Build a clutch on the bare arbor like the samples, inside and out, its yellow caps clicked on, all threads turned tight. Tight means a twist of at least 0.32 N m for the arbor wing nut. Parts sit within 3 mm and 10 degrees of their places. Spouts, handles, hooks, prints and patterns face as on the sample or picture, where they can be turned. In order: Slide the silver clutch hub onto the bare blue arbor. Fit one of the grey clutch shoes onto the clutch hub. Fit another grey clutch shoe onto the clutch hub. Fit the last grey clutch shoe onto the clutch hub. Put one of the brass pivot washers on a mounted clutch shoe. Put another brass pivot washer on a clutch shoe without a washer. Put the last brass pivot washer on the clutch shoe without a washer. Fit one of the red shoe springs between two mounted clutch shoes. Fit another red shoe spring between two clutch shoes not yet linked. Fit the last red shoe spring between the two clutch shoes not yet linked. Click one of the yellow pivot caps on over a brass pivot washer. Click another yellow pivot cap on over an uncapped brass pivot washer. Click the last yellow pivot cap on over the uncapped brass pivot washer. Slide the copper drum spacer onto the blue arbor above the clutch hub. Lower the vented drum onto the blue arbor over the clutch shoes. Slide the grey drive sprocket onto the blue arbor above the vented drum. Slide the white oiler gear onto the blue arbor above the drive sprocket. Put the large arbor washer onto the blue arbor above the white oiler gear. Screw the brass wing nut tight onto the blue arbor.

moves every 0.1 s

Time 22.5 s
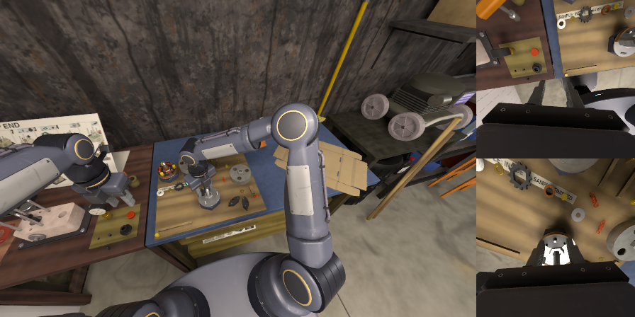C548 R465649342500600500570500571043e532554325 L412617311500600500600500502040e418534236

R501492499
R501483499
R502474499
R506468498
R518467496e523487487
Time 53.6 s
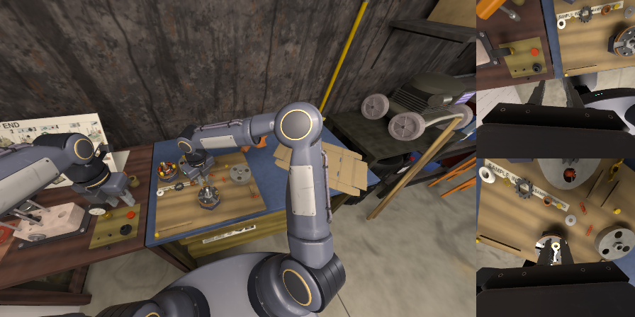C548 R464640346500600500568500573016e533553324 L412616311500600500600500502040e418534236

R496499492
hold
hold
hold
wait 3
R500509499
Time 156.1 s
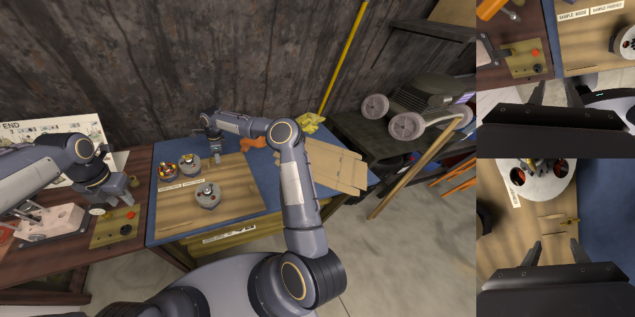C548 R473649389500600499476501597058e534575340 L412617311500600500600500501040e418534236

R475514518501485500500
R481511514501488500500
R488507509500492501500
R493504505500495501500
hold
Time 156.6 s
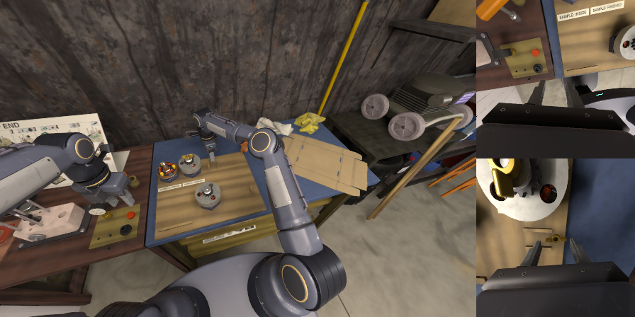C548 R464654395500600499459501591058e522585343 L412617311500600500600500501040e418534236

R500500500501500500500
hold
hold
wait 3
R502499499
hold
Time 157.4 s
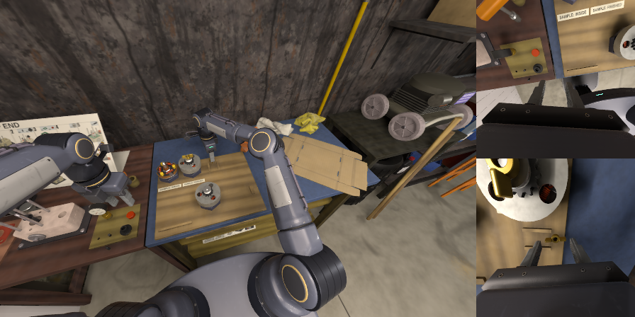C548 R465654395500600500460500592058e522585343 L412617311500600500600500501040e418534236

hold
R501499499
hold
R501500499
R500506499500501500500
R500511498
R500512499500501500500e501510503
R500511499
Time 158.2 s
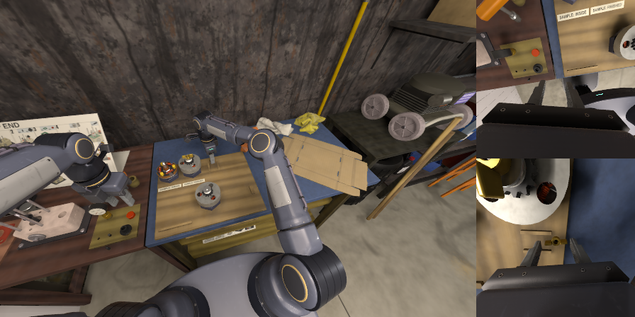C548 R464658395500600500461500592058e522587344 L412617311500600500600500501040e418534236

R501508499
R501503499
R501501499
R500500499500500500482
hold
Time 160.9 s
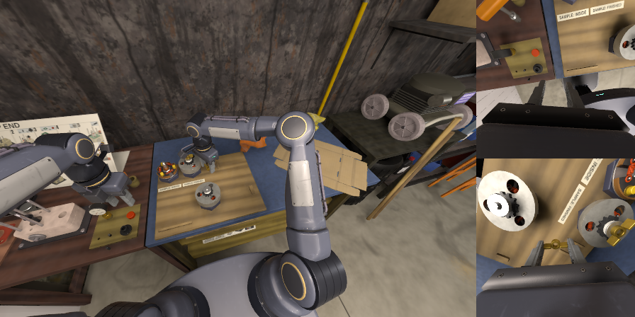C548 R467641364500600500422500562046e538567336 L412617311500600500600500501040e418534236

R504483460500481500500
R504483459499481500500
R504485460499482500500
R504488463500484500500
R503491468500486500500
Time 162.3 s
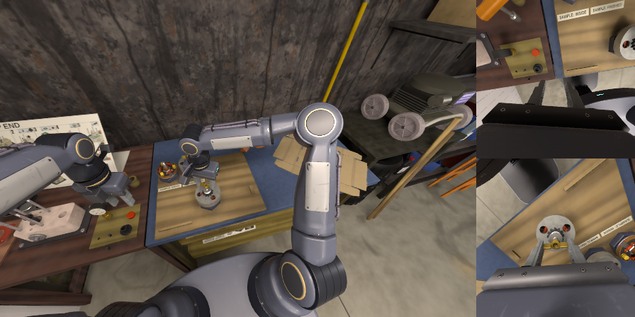C548 R470633338500600500403500525046e545557328 L412617311500600500600500501040e418534237

R500503499
R500507498e500506504
R501507499
R501505499
R501504499
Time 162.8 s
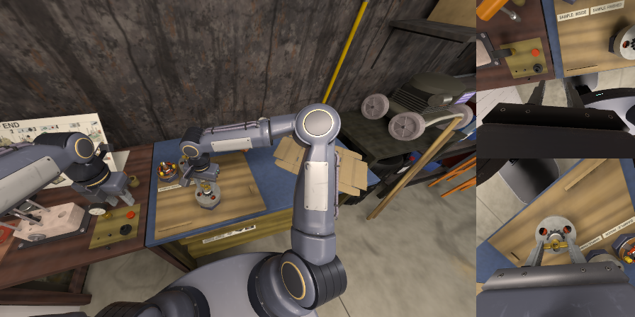C548 R470636337500600499403501525047e545558330 L412616311500600500600500501040e418534237

R500503499
R500502499
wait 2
R500502499500522500500
R500502499500544500500
R500501499500552500500
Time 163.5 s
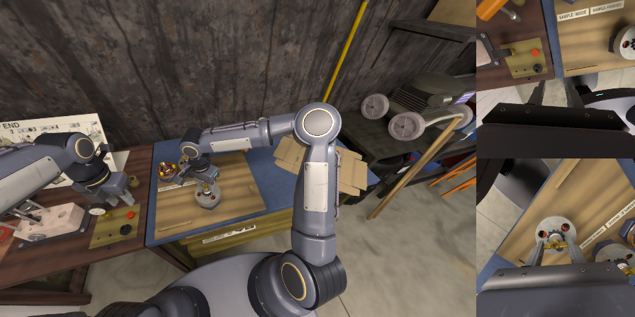C548 R469636337500600500415500553047e544556328 L412616311500600500600500501040e418534237

R500501499500554500500
R500501499500554500500e495490491
R500501499500554500500
R500501499500553500500
R500501499500553500500
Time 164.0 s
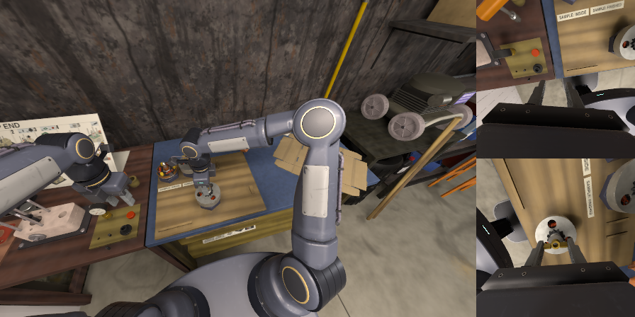C548 R469636337500600500500500600047e541550321 L412617311500600500600500501040e418534237

R500501499500553500500
R500501499500554500500
R500501499500554500500e493494491
R500501499500554499500
R500501499500553500500
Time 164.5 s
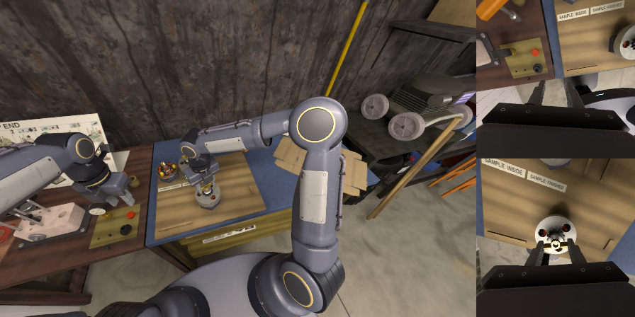C548 R469636337500600500584500554047e537545315 L412617311500600500600500501040e418534237

R500501499500553500500
R500501499500555500500
R500501499500554500500
R500501499500555500500
R500500499500554500500
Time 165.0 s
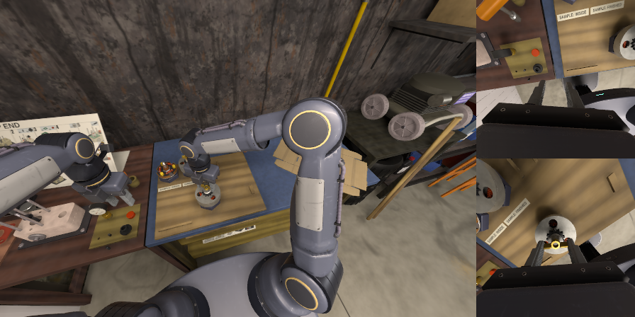C548 R469636337500600500591500458046e533541309 L412617311500600500600500501040e418534237

R500500499499554500500e492497492
R500500499499554500500
R500500499500553500500
R500500499500550500500
R500500499499530500500
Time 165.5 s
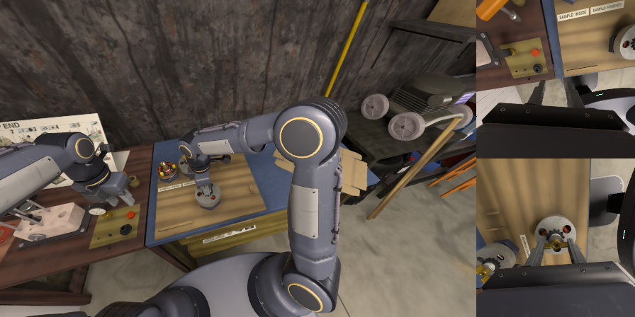C548 R469636337500600500515500401046e528539303 L412617311500600500600500501040e418534237

R500500499500511500500
hold
hold
R500500499499500500510
R500500499499500500508
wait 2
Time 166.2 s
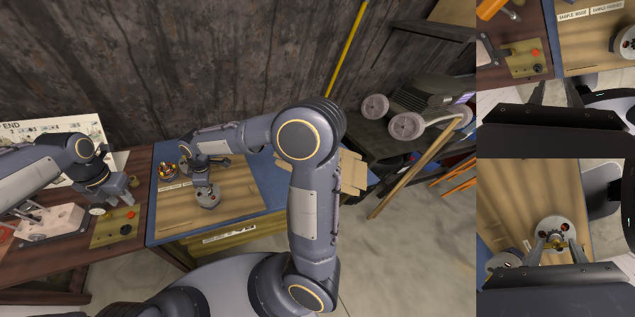C548 R469636337500600500505500400054e528539302 L412617311500600500600500501040e418534237

R501500499500496500500
R502499499500478500500
R502499499500459500500
R501499500500450501500
R501499500500448501500e510506514
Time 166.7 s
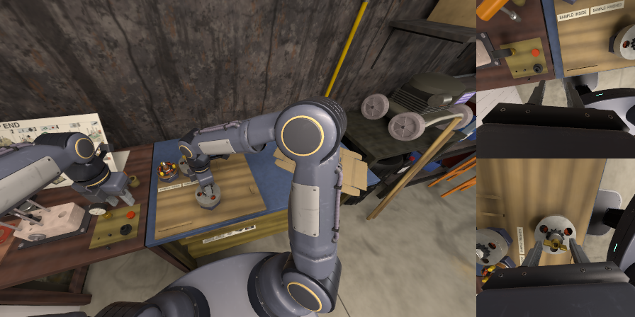C548 R469636337500600500554500416055e530540305 L412617311500600500600500501040e418534237

R501499499500448500500
R501500499500448500500
R500500499500448500500
R501500499500449500500
R501499499500449500500
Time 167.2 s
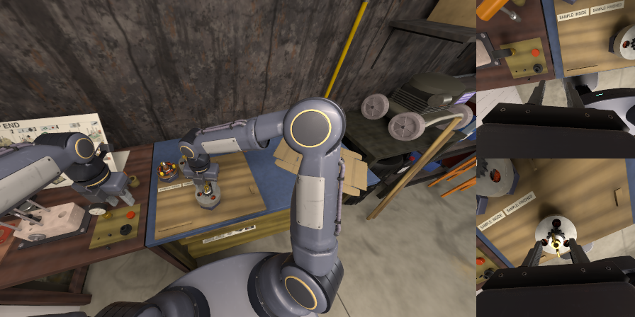C548 R469636337500600500600500498055e535543311 L412617311500600500600500501040e418534237

R501499499500448500500e508508514
R501500500500447500500
R501500500500448500500
R500499499500448500500
R501499499500448500500
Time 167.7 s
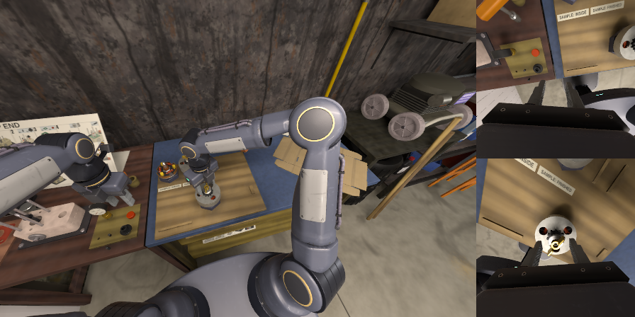C548 R469636337500600500557500582055e539547318 L412617311500600500600500501040e418534237

R501500499500448500500
R501500499500448500500
R501499499500448500500e507512513
R501499499500448500500
R501500499500449500500
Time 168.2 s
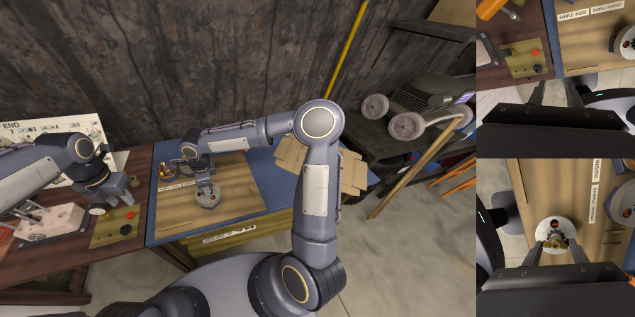C548 R470636337500600500464500593055e542552324 L412617311500600500600500501040e418534237

R500500499500447501500
R500500499500447500500
R501499500500448500500
R501499500500449500500e506514513
R501500499500448500500
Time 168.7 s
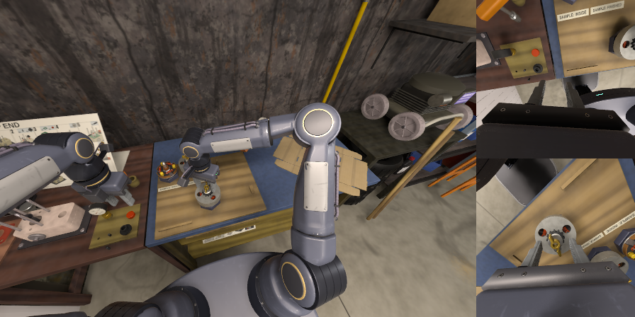C548 R469636337500600500402500522055e545558330 L412617311500600500600500501040e418534237

R501500499500448500500
R501500499500448500500
R500500499500448501500e504516512
R500499499500448500500
R501499499500449500500
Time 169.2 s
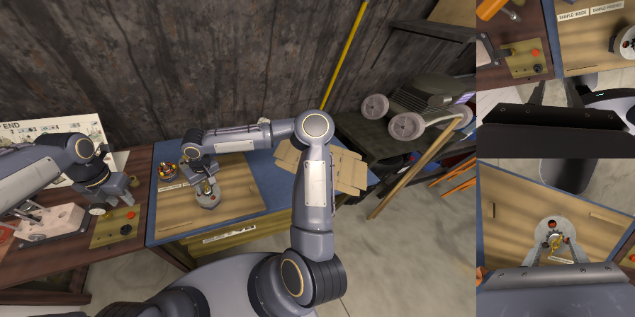C548 R469636337500600500428500431055e547566336 L412617311500600500600500501040e418534237

R501500499500451500500
R501500499500465500500e502513508
R500499499500481500500
R501499499500488500500
R501500499500490500500
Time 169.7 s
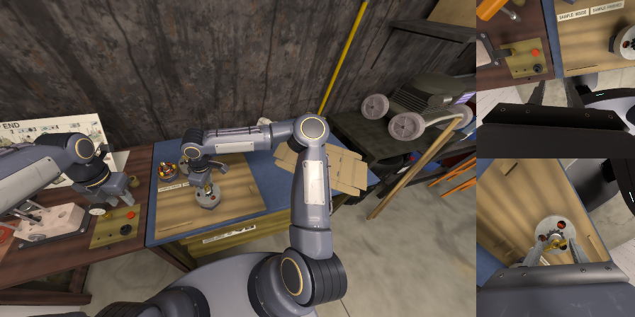C548 R469636337500600500477500403054e547571339 L412617311500600500600500501040e418534237

R501500499500491500500
R500499499500491500500e501509505
R500499499500490500500e500519510
R500500499500489500500e498539519
R500500498500489500500e492563525
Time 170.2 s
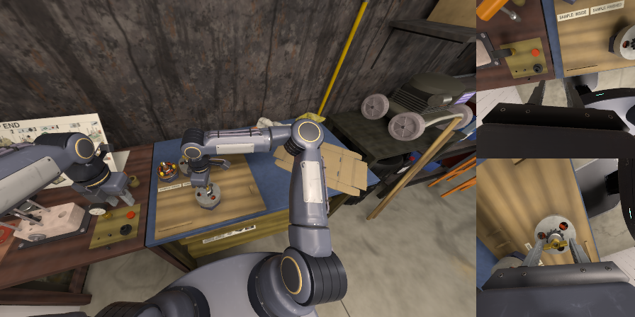C548 R469636337500600500496500400054e547581344 L412617311500600500600500501040e418534237

R501500499500490500500e481586524
R502500501e481571514
R502500501500499500500e488533504
Re497510501
R501499499501500500485
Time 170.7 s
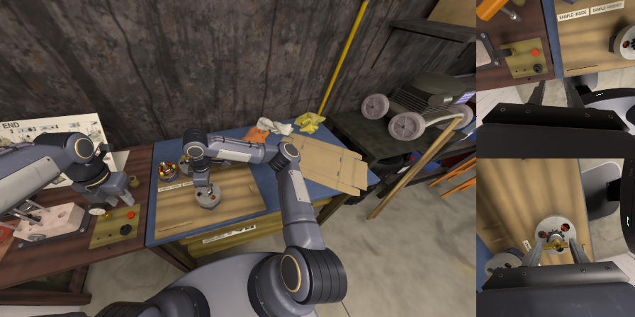C548 R470636337500600499505499400054e541607350 L412616311500600500600500501040e418534236

R500500499
R500500499500500500500
hold
hold
hold
R500499499500521500500e510473497
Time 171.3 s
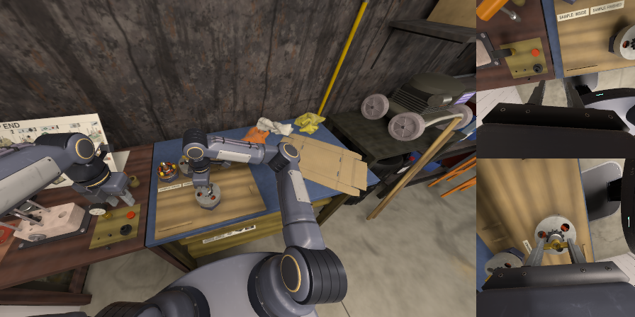C548 R470637337500600500505500400046e541607350 L412617311500600500600500501040e418534237

R500499499500543500504e518445491
R500499499500551500500e515443487
R500499499500553500500
R500499499500552500500
R500499499500549500500e501486495
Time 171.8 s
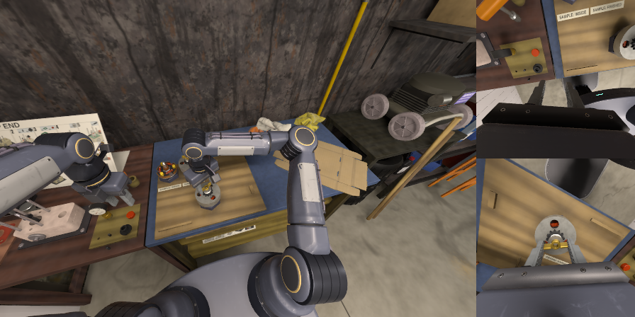C548 R469636337500600500425500434046e547585345 L412617311500600500600500501040e418534237

R500499500500538500500
R500499500500524500500
R500499500500519500500
R500499500500517500500e500500500
R500499500500517500500
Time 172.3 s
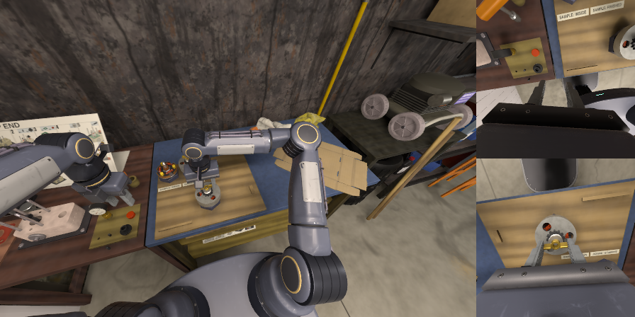C548 R469637337500600500402500480046e547581344 L412617311500600500600500501040e418534237

R500499500500519500500
R500499500500531500500
R500499500500545500500e501488495
R500499500500551500500
R501499499500552500500e500486493
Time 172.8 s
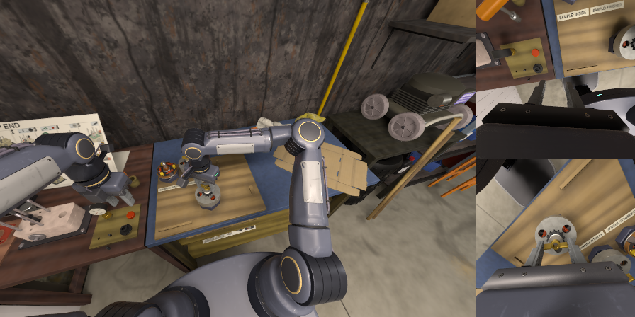C548 R469637337500600500410500544046e547576342 L412617311500600500600500501040e418534237

R501499499500553500500
R501499499500551500500e499486492
R501499499500552500500
R501499499500549500500
R501499499500538500500e498491494
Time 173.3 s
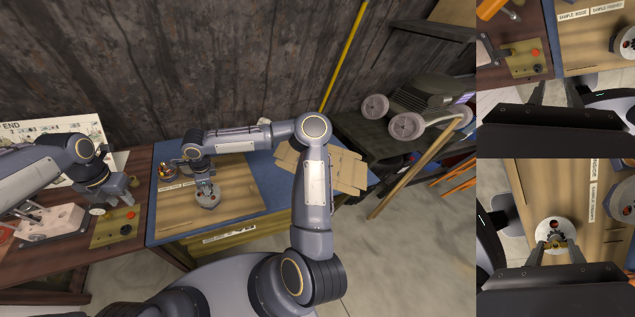C548 R469637337500600500486500599046e547567337 L412617311500600500600500501040e418534237

R501499499500525500500
R501499499500518500500
R501499499500517500500
R501499499500517500500
R501499499500520500500
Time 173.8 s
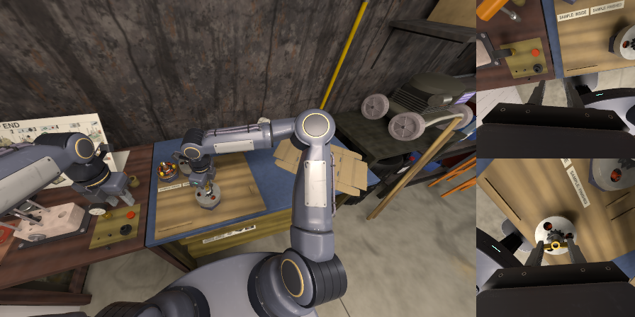C548 R469637337500600500525500597046e547564335 L412617311500600500600500501040e418534237

R501499499500531500500e498494496
R501499499500542500500
R501499499500535500500
R501499499500524500500
R501499499500518500500
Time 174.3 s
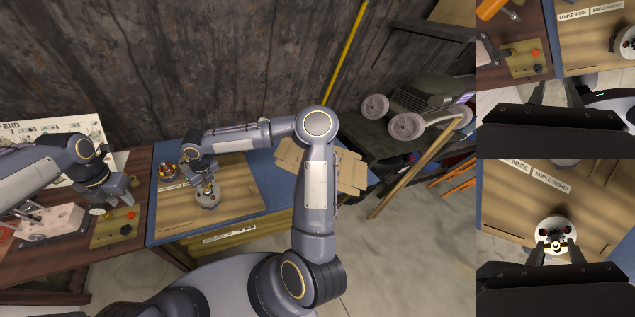C548 R470637337500600500574500567046e546560331 L412617311500600500600500501040e418534237

R501499499500517500500e499498498
R501499499500517500500
R501499499500520500500
R501499499500532500500
R501499499500545500500e495491492
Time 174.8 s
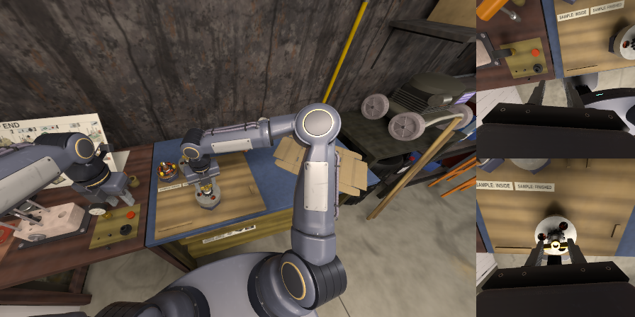C548 R470637337500600500595500531046e545557329 L412617311500600500600500501040e418534237

R500499499500551500500
R500499499500549500500
R500499499500538500500
R500499499500524500500
R500499499500518500500e499499499
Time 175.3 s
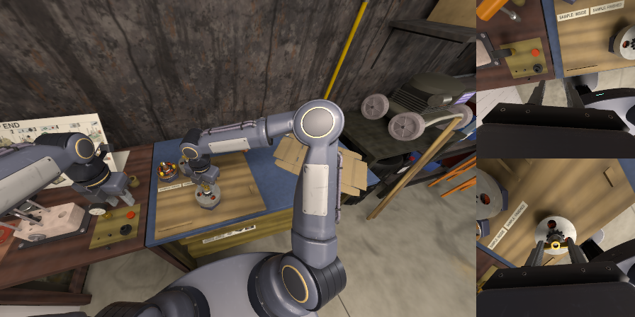C548 R469637337500600500590500457046e542552324 L412617311500600500600500501040e418534237

R500499499500517500500
R500499499500517500500
R500499499500520500500
R500499499500532500500
R500499499500542500500
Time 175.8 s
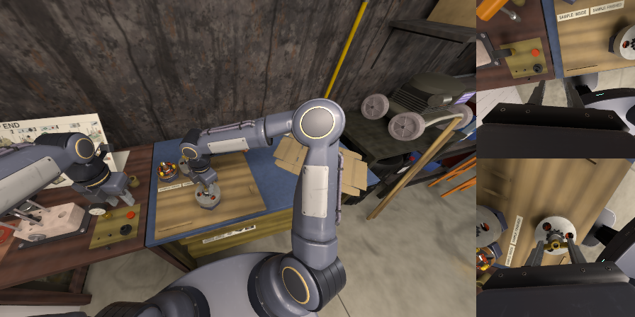C548 R469637337500600500565500424046e541550321 L412617311500600500600500501040e418534237

R500499499500536500500e496495494
R500499499500524500500
R500499499500518500500
R500499499500517500500
R500499499500517500500
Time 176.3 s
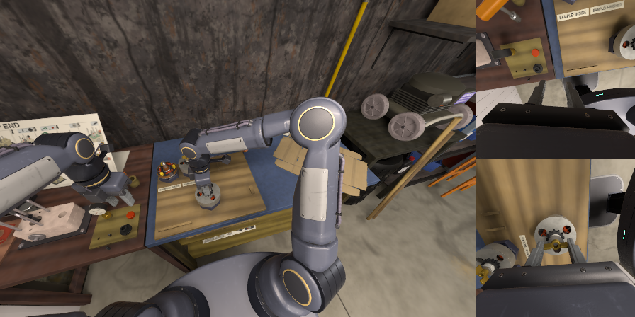C548 R470637337500600500524500403046e539547318 L412617311500600500600500501040e418534237

R500499499500516500500
R500499499500510500500
hold
hold
R500499499500499500510
R500499499500499500508
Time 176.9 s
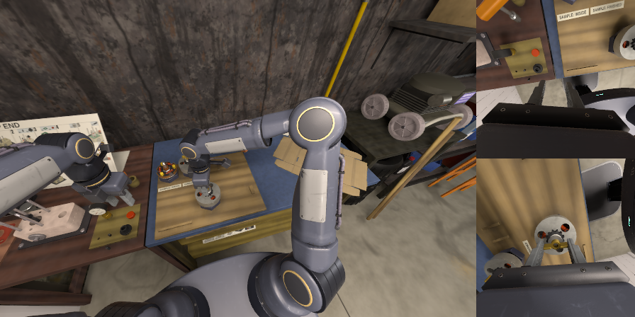C548 R470637337500600500505500400046e538546317 L412617311500600500600500501040e418534237

hold
hold
hold
hold
R501500499500496500500
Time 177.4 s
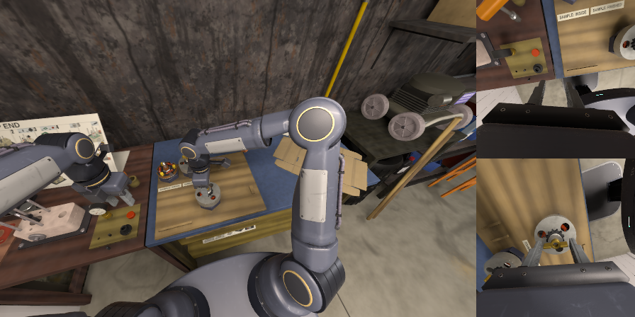C548 R469637337500600500506500400054e538546317 L412617311500600500600500501040e418534237

R501500499500478500500
R501500500500459500500e507509512
R501500500500451500500
R501499500500448500500
R501499499500448500500e507511512
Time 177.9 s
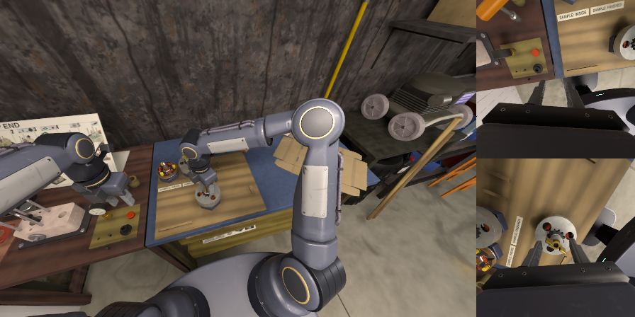C548 R469637337500600500576500435054e541550322 L412617311500600500600500501040e418534237

R501500499500448500500
R501500499500447500500
R500499499500448500500e505512512
R501499499500449500500
R501500499500449500500
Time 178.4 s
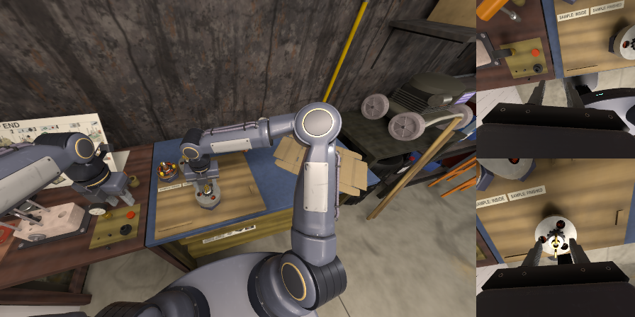C548 R469637337500600500596500527054e544556328 L412617311500600500600500501040e418534237

R501500499500448500500e504514512
R501499499500448500500
R501499500500449500500
R500500499500448500500e503516512
R500500499500448500500
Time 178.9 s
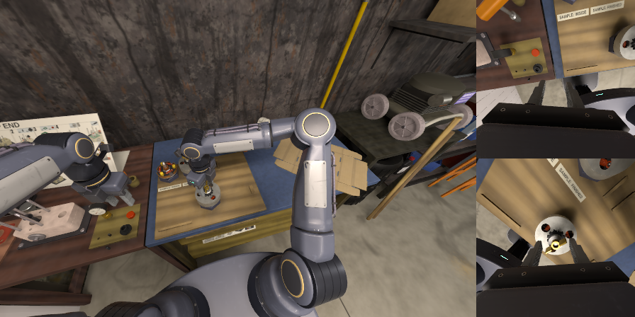C548 R469637337500600500532500595054e546563334 L412616311500600500600500501040e418534237

R501499499500449500500
R501499499500447500500e502516511
R501500499500448500500
R501500500500447500500
R500499499500448500500e501516509
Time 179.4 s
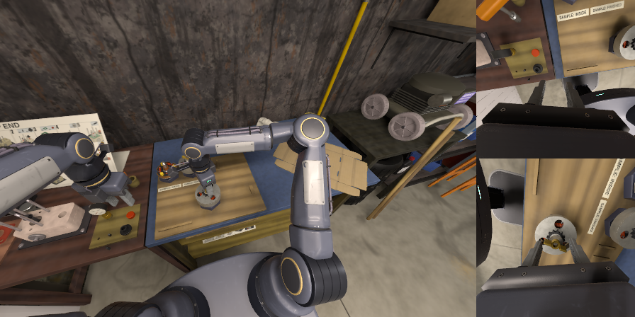C548 R469637337500600500438500578054e547571339 L412617311500600500600500501040e418534237

R500500499500449500500
R501500499500448500500e500516508
R501499499500448500500
R501499499500448501500e500516507
R501499499500448501500
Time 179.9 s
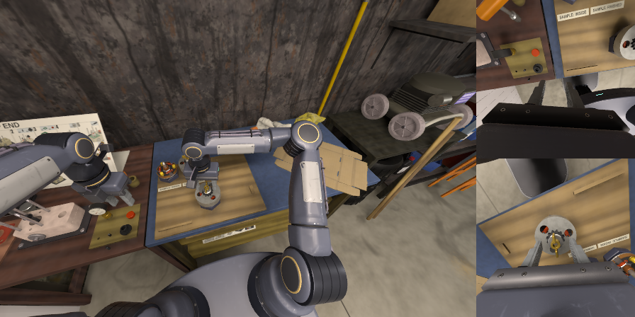C548 R470636337500600499400500492054e547580343 L412616311500600500600500501040e418534237

R501500499501448500500e498514506
R500500499500448500500
R500500500500448500500e498515506
R501499500500448500500
R501500499500451500500e498512504
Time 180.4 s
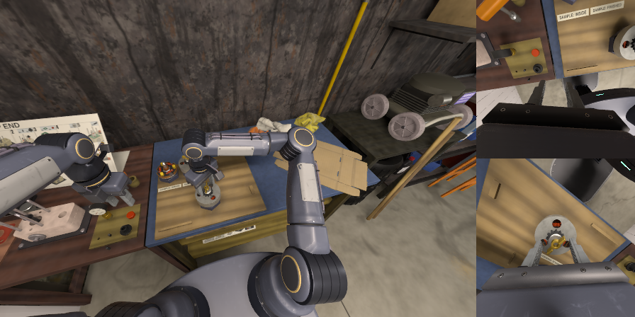C548 R470637337500600500450500413054e546587346 L412617311500600500600500501040e418534237

R501499499500464500500
R500499499500479501500
R500499499500487501500
R501500499500488500500e498504501
R501500499500488500500
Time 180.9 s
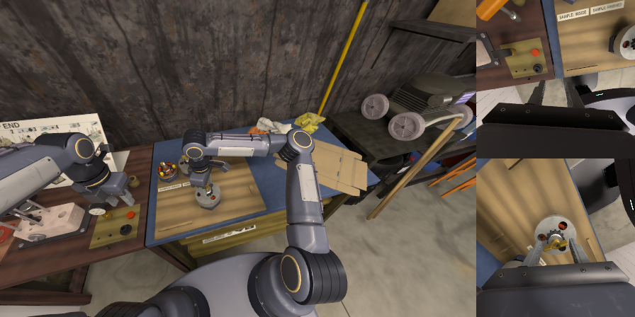C548 R469637337500600500486500401054e546590347 L412617311500600500600500501040e418534237

R501499499500488500500
R500499498500487500500e495514504
R500499498500487500500e484551511
R501500500500492500500e481555509
hold
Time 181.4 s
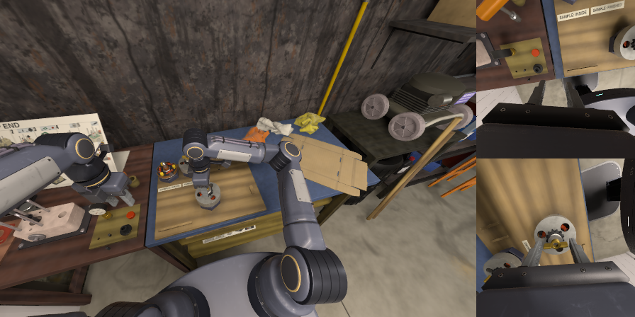C548 R469637337500600499505499400054e541605350 L412616311500600500600500501040e418533236

hold
R501499499501500500485
hold
hold
hold
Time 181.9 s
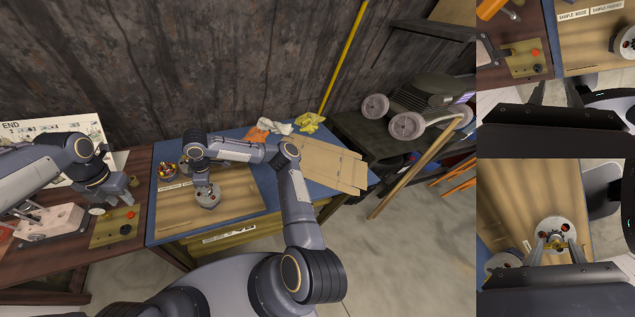C548 R469636337500600500505500400049e541606350 L412616311500600500600500501040e418534236

hold
hold
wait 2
R500499499500522500504e507475497
R500499499500543500500e517449492
R501499499500552500500e515445488
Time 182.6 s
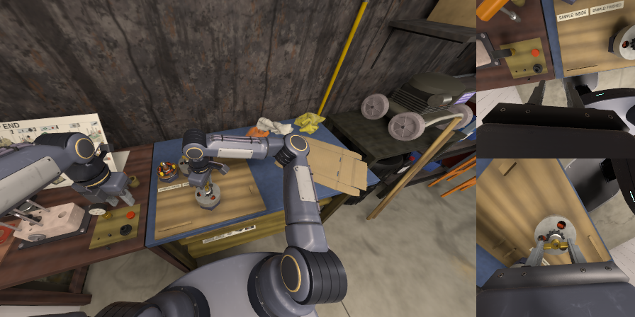C548 R469637337500600500465500406046e545596349 L412617311500600500600500501040e418534237

R501499499500552500500
R501500499500552500500
R500500499500553500500
R500501499500552500500e501487495
R500501499500553500500
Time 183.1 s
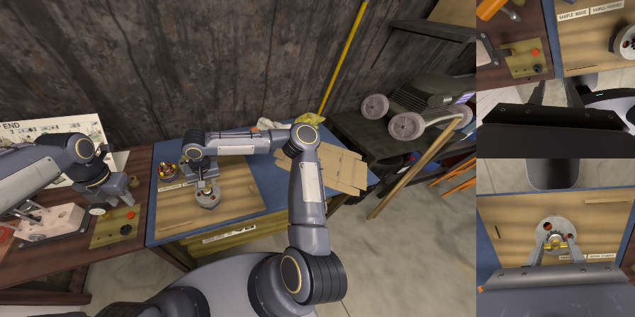C548 R469637337500600500402500478046e547582344 L412617311500600500600500501040e418534237

R501501499500551500500e501489495
R501502499500552500500
R500502499500553500500
R500503499500551500500e499489495
R500503499500552500500
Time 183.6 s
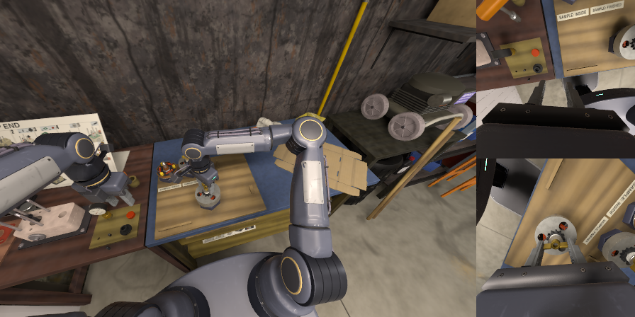C548 R469637337500600500428500569046e547575341 L412617311500600500600500501040e418534237

R500503499500549500500
R500503499500537500500e499493496
R500504499500523500500
R500504499500518500500
R500504499500517500500
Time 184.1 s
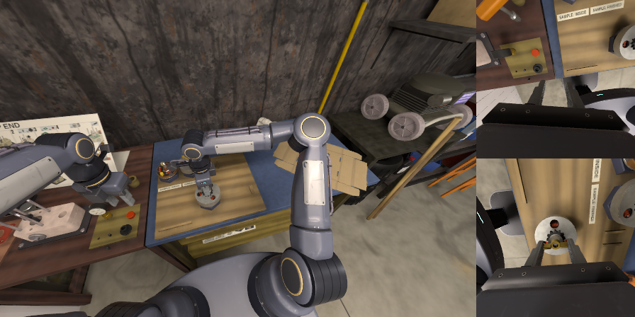C548 R469637338500600500477500597046e547570338 L412617311500600500600500501040e418534237

R500504499500517500500
R500504499500519500500
R500504499500532500500e499494496
R500504499500544500500e498492494
R500504499500550500500e497489493
